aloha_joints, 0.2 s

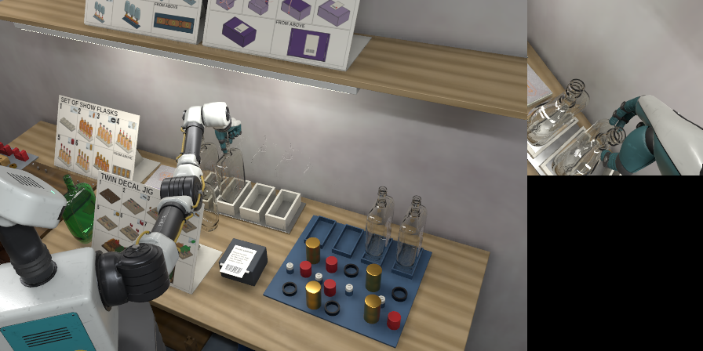R joints 72 17 33 2 -67 5, 705 -438 269, 0 0 -100, 94 -34 0, 40, tips 15 19 124, 23 74 125, 6 75 125, -10 40 66, -21 39 60. Torso joints 384. Base. Camera -726 -355 1328, 76 -11 -65, -20 -98 -8
[1.250, 0.291, 0.570, 0.037, -1.168, 0.095, 0.42, 0.015, 0.019, 0.124, 0.023, 0.074, 0.125, 0.006, 0.075, 0.125, -0.010, 0.040, 0.066, -0.021, 0.039, 0.060, 0.384, 0.000, 0.000, 0.000]

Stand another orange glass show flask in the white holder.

[1.266, 0.292, 0.591, 0.034, -1.204, 0.093, 0.42, 0.015, 0.019, 0.124, 0.023, 0.074, 0.125, 0.006, 0.075, 0.125, -0.010, 0.040, 0.066, -0.021, 0.039, 0.059, 0.384, 0.000, 0.000, 0.000]
